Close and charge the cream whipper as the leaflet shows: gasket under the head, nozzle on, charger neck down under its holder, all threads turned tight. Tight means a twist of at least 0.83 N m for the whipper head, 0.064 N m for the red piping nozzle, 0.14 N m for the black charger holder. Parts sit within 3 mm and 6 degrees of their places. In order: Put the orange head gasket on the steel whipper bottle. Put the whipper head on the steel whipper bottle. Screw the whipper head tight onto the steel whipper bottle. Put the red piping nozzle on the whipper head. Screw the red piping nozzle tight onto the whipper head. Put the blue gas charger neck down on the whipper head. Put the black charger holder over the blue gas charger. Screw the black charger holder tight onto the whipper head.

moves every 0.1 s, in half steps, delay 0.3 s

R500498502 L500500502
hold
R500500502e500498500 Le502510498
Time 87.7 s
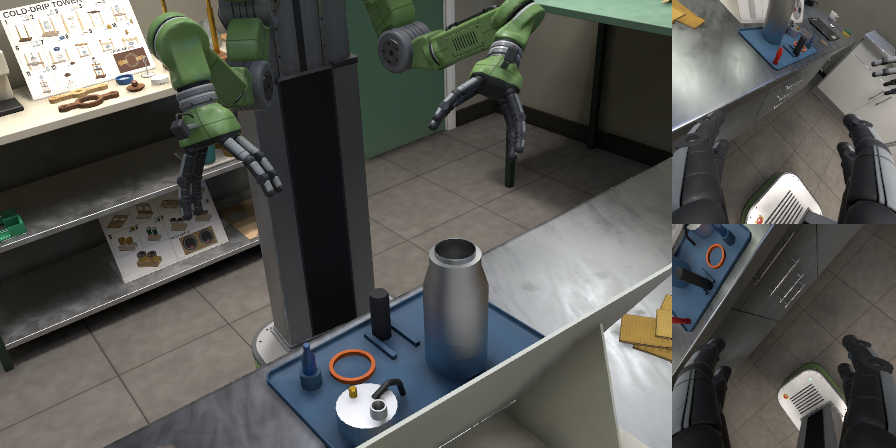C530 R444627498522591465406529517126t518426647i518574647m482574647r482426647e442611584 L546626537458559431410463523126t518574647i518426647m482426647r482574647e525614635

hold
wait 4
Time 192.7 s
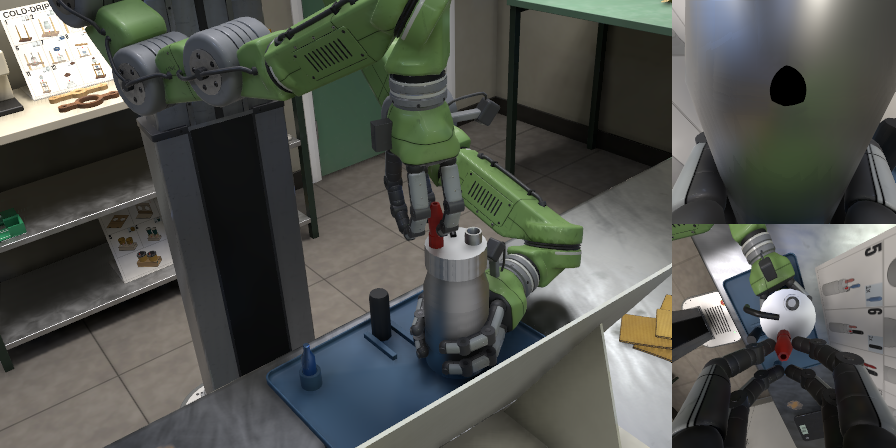C530 R512604429500600500530501404020t517482646i518519646m482511645r482490645e456566477 L514647424426513434434500575031t518526643i518479643m482479643r482522643e520610525

Li502521495m502530488r502470489
Rm500501500 Li502521495m502530488r502470489
Li502520496m502530488r502470489
Li502520496m502530488r502470489
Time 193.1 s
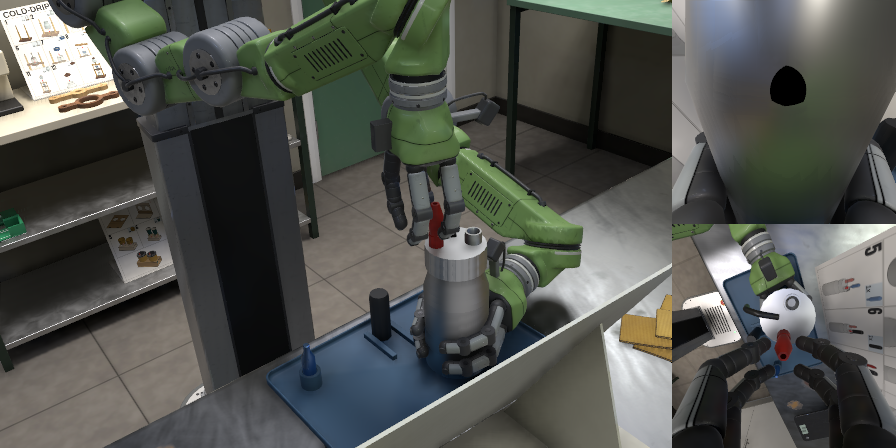C530 R512604429499600500530501404025t518480646i518520646m482520646r482480647e456566477 L514647424426513434434500575031t518526643i518479644m482479643r482522643e520610525

Lt500481493i501515497m502523492r502477493
R496492503 Lt500493498i500506499m501508498r501492498
R496484503 Lt500501500i500500499m500500501r500500501
R496470501 Li500499500m500499500r500501500
R494460499498496498500t500498500i500502500m500502500r500498500 Lt500501500i500499500
R485454495498486498500 Li500499500m500500499r500500499
R474458491496474499500 Lt500504500i500494501m500494500r500506500
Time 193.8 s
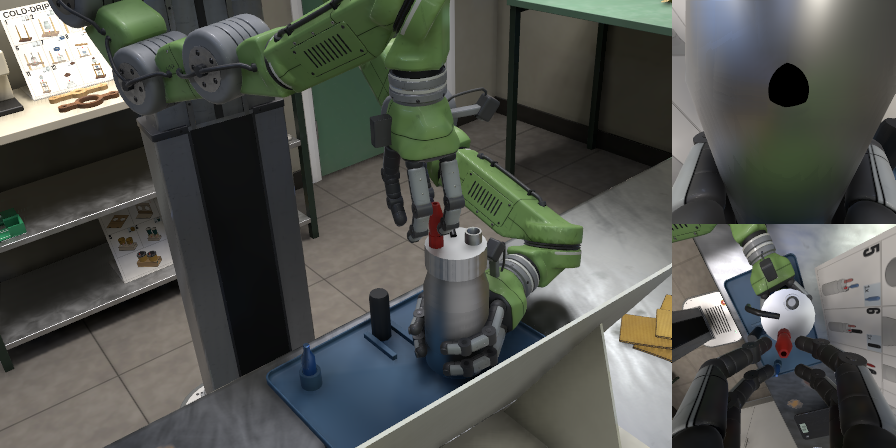C530 R512602429499600500529501404025t518480646i518520646m482520646r482480647e456564477 L514647424426514434434500575037t518529644i518476643m482476645r482525645e520610525

R460468481493456497500 Lt500513502i500484503m500482502r500516502
R448482476491438498500 Lt500523502i500474502m500474502r500525502
R437494470489424498500 Lt500524501i500468500m500476501r500524501
R430508467485416499500 L498496502t500519501i500476500m500480501r500520501
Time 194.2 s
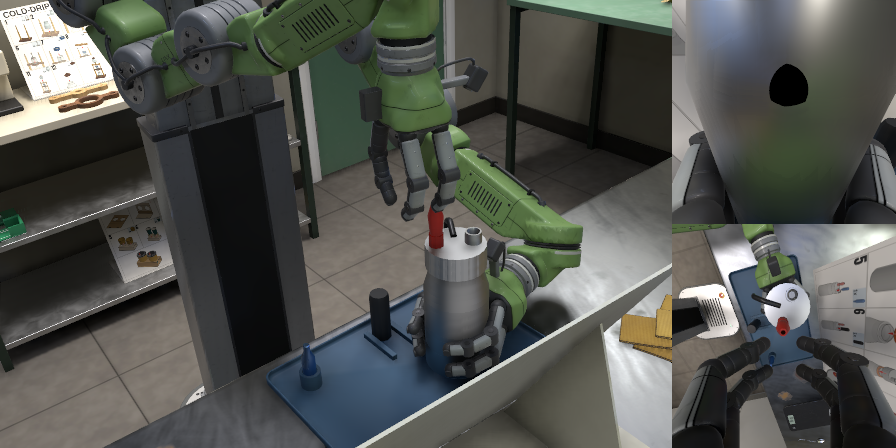C530 R508593427501600497546497411029t518478646i518522646m482522647r482478647e453558477 L514647424426514434434500575050t518535644i518469645m482470645r482531645e520610525

R431526473484412501500e446532515 Li500488500m500487500r500512500
R436544484482412503500e445540523 Lt500503500i500498500r500507500
R442564495483414505500 Lt500499500i500501501
R448582504481416506500
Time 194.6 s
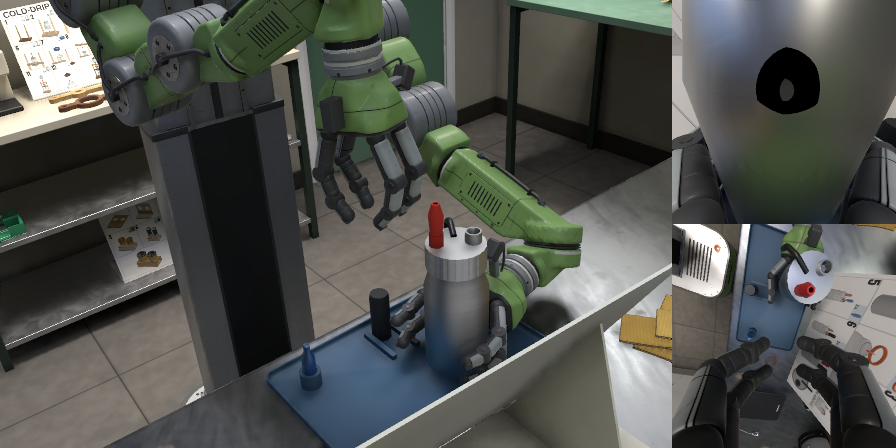C530 R495595420507599489587489452029t518478646i518522646m482522647r482478647e442563479 L514647424426514434434500575106t519561647i518439646m482443647r482557647e520610525

R453592509479416508500e452592538 Le503494495
R453596511479418508500e455598540 L498498502e503492495
R458592512481428508500 Le505492493
R465584511483440507500 L499500504
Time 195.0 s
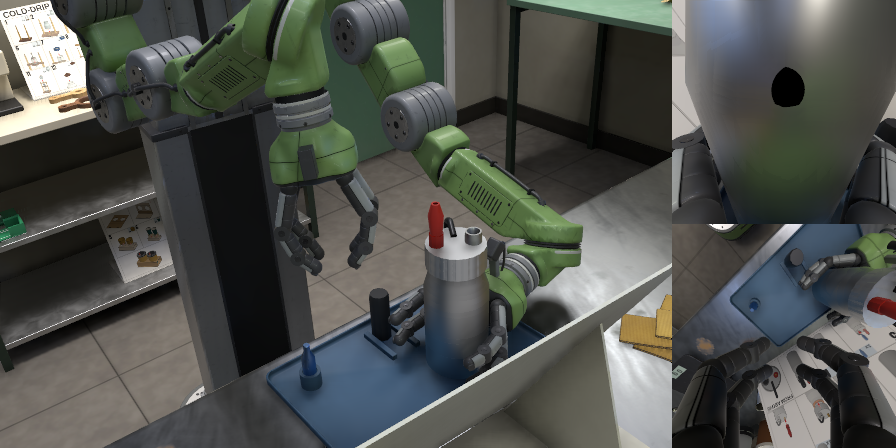C530 R485610419513597481599490512029t518478646i518522646m482522647r482478647e431577487 L514647424426514434434500575105t519560647i518440647m482440646r482560647e520610525

R475568509487456507500 L503498505
R483552505493472505500 L506498509
R491532504496488503500 L511496512
R496518503498496500500 L514496518
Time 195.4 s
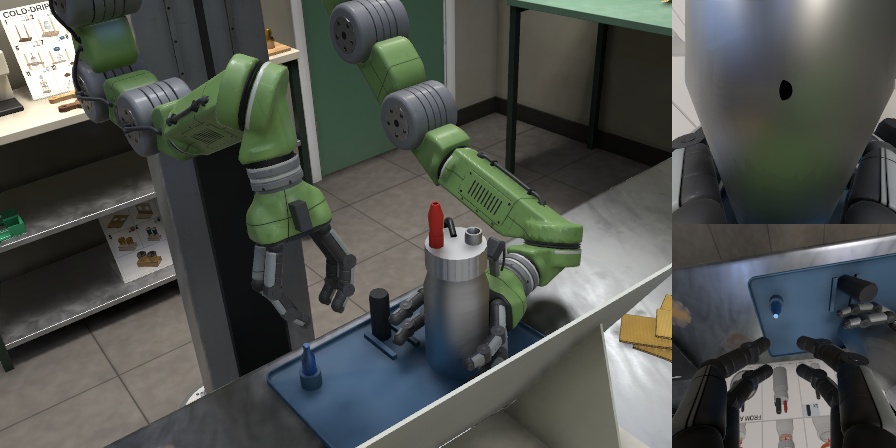C530 R478628421517596476584498554029t518478646i518522646m482522647r482478647e423591495 L514647424426514434434500575104t519560647i518440647m482440646r482560647e520609525

L521492522
R498502502 L528492529
L535490534
L541492541
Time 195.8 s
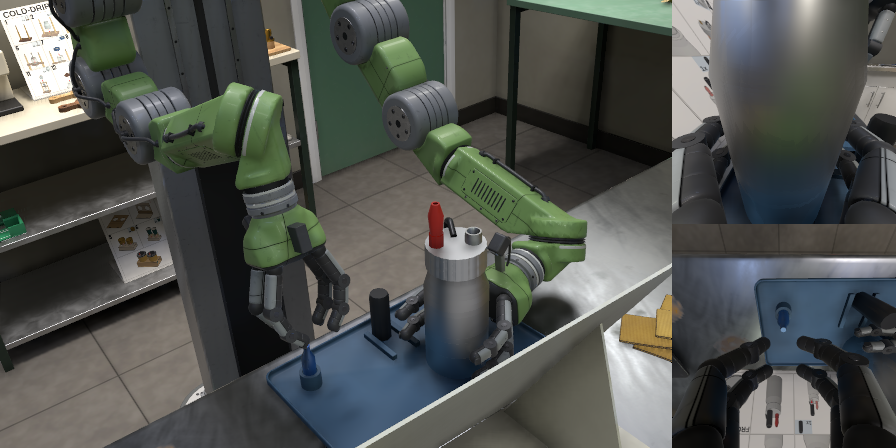C530 R477633421518595476581500559029t518478646i518522646m482522647r482478647e421593497 L518646427426514434433500575104t519560647i518440647m482440646r482560647e521610527

L547490544
L550490547
L545492542
L536492536
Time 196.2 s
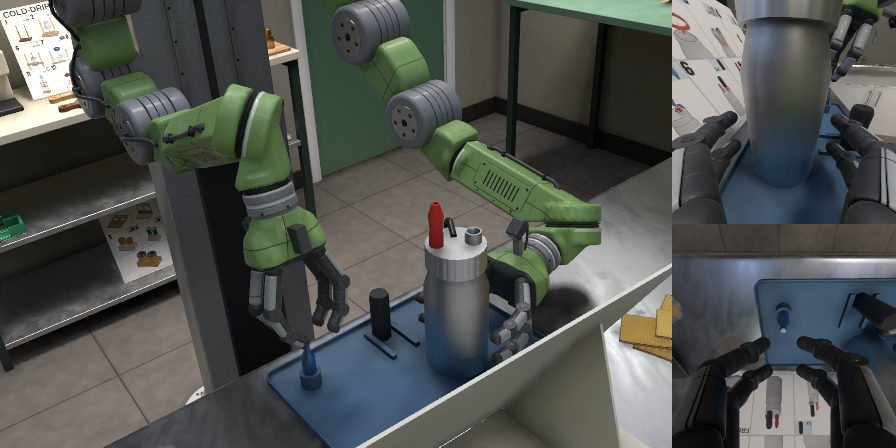C530 R477633421518595476581500559029t518478646i518522646m482522647r482478647e421593497 L526645435426514434433500575104t519560647i518440647m482440646r482560647e524611531

L523494524
L513496516
hold
hold
